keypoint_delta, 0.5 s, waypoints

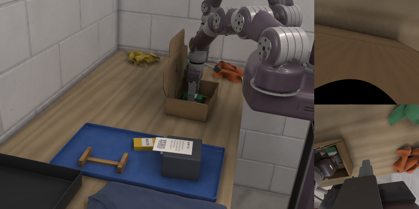R 245 528 1602, 0 100 0, 31 0 95, 0. L 190 653 1455, -1 100 -1, 31 1 95, 60. Base. Camera 1476, 2 44 90, 100 -6 0

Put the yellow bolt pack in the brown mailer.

R500500500499500500499500500 L500454499 B500500500
